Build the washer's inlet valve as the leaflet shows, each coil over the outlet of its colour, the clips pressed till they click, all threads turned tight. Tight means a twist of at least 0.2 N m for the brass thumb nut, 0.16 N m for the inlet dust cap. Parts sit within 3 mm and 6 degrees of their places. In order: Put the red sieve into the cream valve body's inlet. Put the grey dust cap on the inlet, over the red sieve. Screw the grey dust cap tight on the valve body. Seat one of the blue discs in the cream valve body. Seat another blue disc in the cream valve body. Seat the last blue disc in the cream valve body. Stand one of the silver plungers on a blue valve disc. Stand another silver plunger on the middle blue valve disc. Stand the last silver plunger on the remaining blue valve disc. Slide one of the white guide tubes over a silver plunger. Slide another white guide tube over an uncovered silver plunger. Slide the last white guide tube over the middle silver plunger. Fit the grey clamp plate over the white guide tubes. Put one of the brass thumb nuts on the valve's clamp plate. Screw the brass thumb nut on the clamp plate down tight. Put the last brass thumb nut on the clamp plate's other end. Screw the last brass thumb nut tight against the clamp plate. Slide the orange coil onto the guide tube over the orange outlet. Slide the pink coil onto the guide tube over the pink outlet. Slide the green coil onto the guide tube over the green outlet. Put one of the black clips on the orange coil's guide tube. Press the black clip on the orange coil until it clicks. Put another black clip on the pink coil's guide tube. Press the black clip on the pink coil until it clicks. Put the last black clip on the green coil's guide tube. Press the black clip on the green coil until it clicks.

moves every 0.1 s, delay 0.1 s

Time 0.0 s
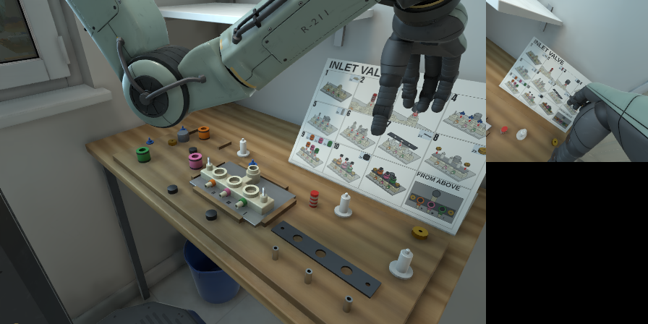C531 R560543360500600500571500571115t519487648i527625649m505626650r484626645e472530357

hold
R500500499
B500500501
R500500499 B500500503
R499500498 B500500505
R499500497500501500500 B500500507
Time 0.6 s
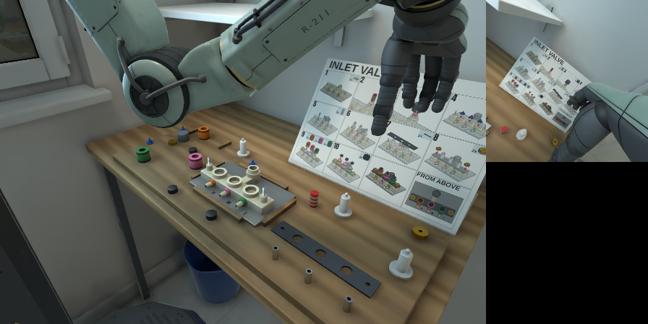C531 R560543360500600500570500571115t519487648i527625649m505626650r484626645e473530357

R500500496 B500500508
R500500495500501500500 B500500509
R500500493500502500500 B500500510
R500500491500502500500 B500500512
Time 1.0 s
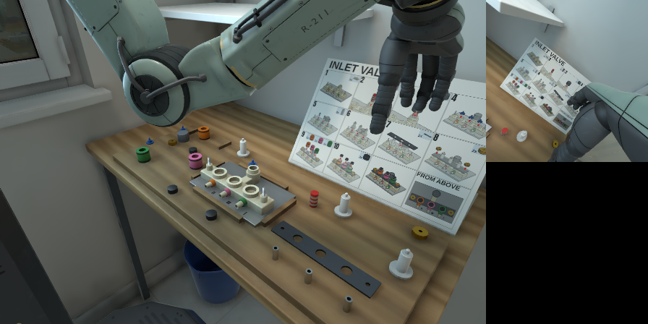C531 R560543362500600500570500572115t519487648i527625649m505626650r484626645e472530358

R499500489500502500500 B500500513
R499499488500502500500 B500500514
R500499487500502500500 B500500515
R500500486500503500500 B500500517
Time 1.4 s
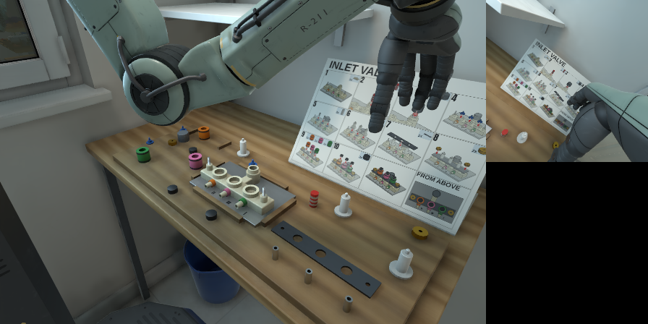C531 R560543363500600500569500572115t519487648i527625649m505626650r484626645e472529359

R500500485500503500500 B500500518
R500500484499503500500 B500500518
R500500482499504500500 B500500519
R499500481500504500500 B500500520
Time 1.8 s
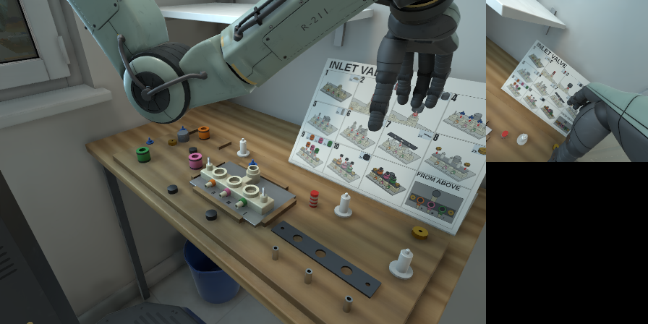C531 R560543364500600500569500573115t519487648i527625649m505626650r484626645e472529360

R499499481500503500500 B500500521
R500499480500504500500 B500500522
R500500480500504500500 B500500522
R500500478499504500500 B500500523
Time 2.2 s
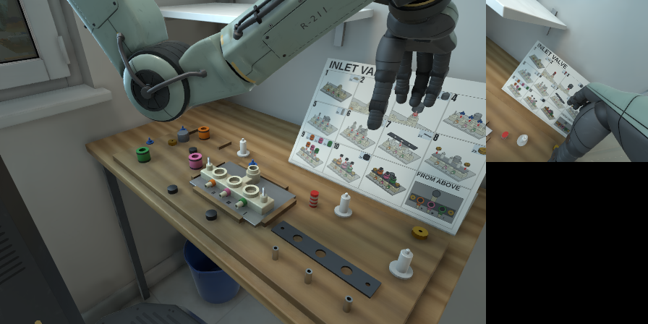C531 R560543366500600501568500573115t519487648i527625649m505626650r484626645e472529360

R500500477499505500500 B500500523
R499500477500505500500 B500500523
R499500477500504500500 B500500524
R500500477500504500500 B500500524
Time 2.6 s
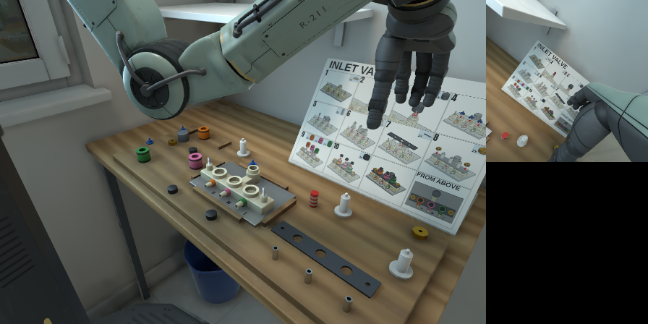C531 R560543366500600500568500573115t519487648i527625649m505626650r484626645e472528361

R500500476500505500500 B500500524
R500500476499505500500 B500500524
R500500476499505500500 B500500524
R500500476500504500500 B500500524
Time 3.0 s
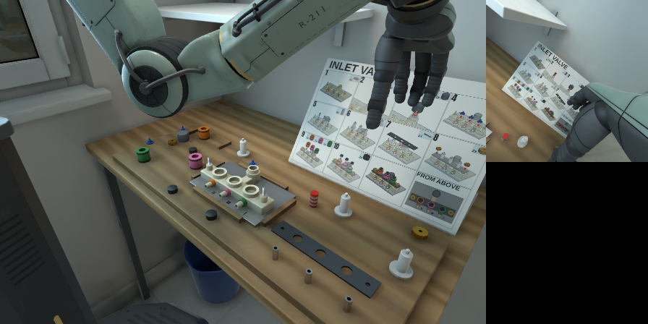C531 R560543367500600500568500573115t519487648i527625649m505626650r484626645e471527361

R500499475500504500500 B500500523
R500499475499505500500 B500500523
R499500477500505500500 B500500522
R499500477500505500500 B500500522
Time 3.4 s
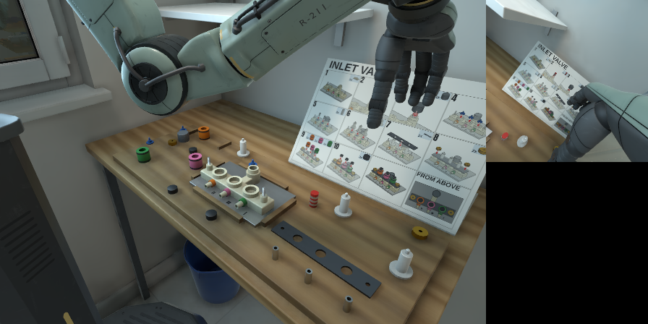C531 R560543366500600500568500574115t519487648i527625649m505626650r484626645e471527361

R500500477499504500500 B500500521
R500500478499504500500 B500500521
R500500479500504500500 B500500520
R500500480500504500500 B500500519
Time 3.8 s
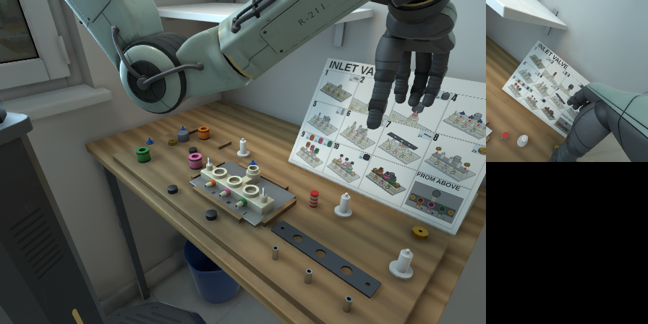C531 R560543366500600500568500573115t519487648i527625649m505626650r484626645e471526361

R499500480500504500500 B500500517
R499500480500504500500 B500500516
R500500481500504500500 B500500516
R500499484499503500500 B500500515
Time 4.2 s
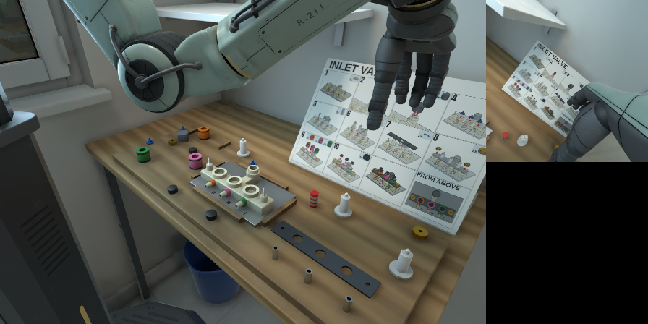C531 R560543365500600501568500573115t519487648i527625649m505626650r484626645e470526361

R500499485499503500500 B500500513
R500500485500503500500 B500500512
R499501486500503500500 B500500511
R499500487 B500500509
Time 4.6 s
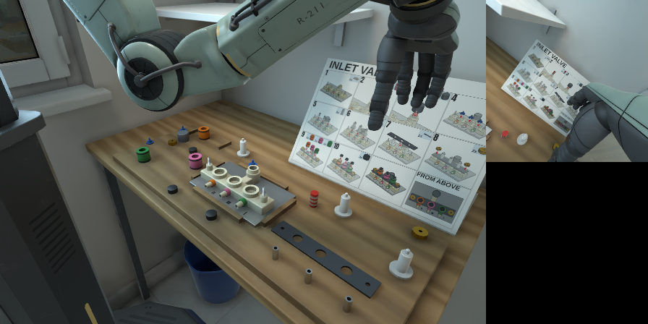C531 R560543364500600500569500573115t519487648i527625649m505626650r484626645e470525361

R500500489500502500500 B500500507
R500500491500502500500 B500500506
R500500492500502500500 B500500505
R500499494 B500500504
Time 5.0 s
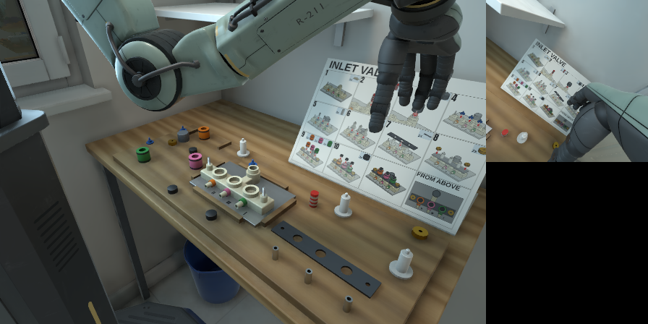C531 R560543363500600500569500572115t519487648i527625649m505626650r484626645e470525360

R500500495
R500500495500501500500
R500500495 B499500500
R500500497499501500500 B499500501
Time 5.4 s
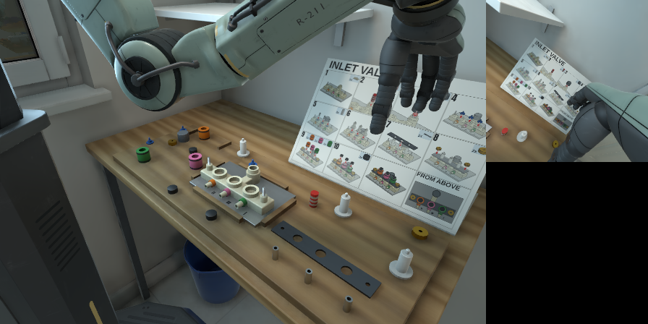C531 R560543361500600500570500571115t519487648i527625649m505626650r484626645e470524359

B498500501
R500499502 B497500502
R501499503 B496500502
R501500503 B495500503
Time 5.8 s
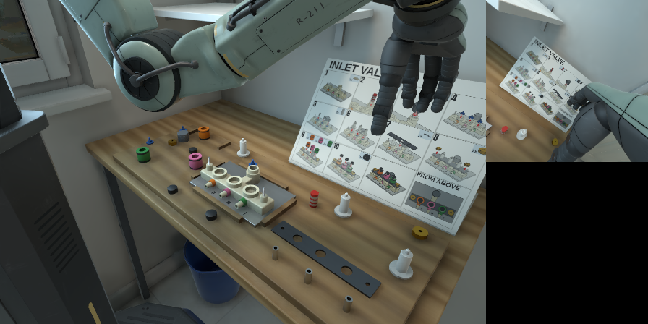C531 R560543361500600500570500571115t519487648i527625649m505626650r484626645e470524359

R501500503501501500500 B494500503
R501500504 B494500504
R501500504 B493500504
R501500504499501500500 B492500505
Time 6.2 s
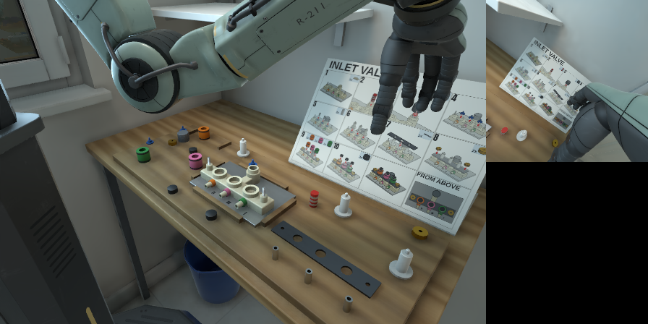C531 R560543361500600500570500571115t519487648i527625649m505626650r484626645e470525357

R501500504 B491500505
R501500504 B490500505
R502500504501501500500 B490500506
R502500505 B490500506
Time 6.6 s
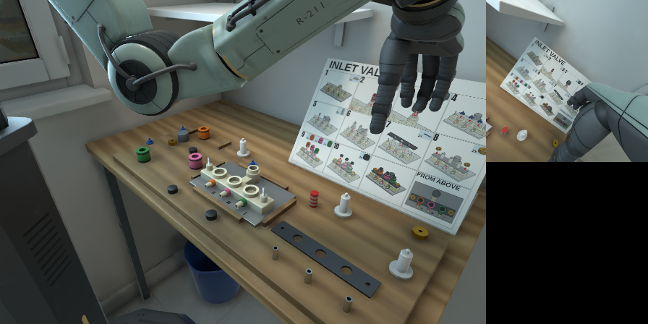C531 R560543361500600500570500571115t519487648i527625649m505626650r484626645e469525355

R502500506500501499500 B489500506
R502500506 B488500507
R502499506500501500500 B487500508
R503499506500502500500 B486500508
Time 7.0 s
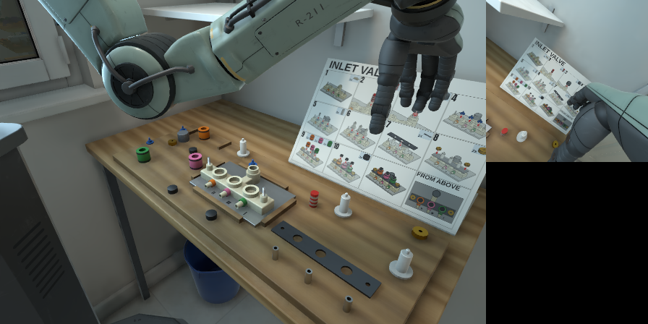C531 R560543362500600500570500572115t519487648i527625649m505626650r484626645e468525352

R503500505500502500500 B486500508
R502500505500502500500 B486500508
R503500506 B486500508
R503500507500501500500 B485500509
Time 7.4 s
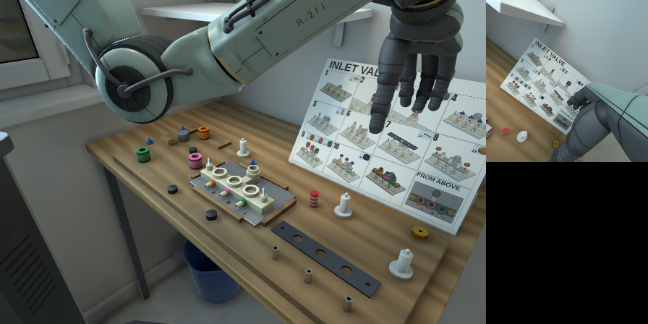C531 R560543362500600500570500572115t519487648i527625649m505626650r484626645e467525349

R503500507500502500500 B484500509
R503500506500502500500 B484500509
R503500506500502500500 B484500509
R503499507 B484500509
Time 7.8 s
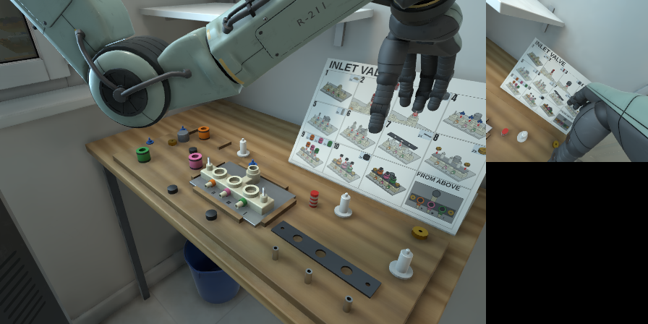C531 R560543362500600500570500571115t519487648i527625649m505626650r484626645e467525345

R503500507500501500500 B484500510
R503500507500502500500 B483500510
R503500507500502499500 B483500509
R503499506500502499500 B483500509
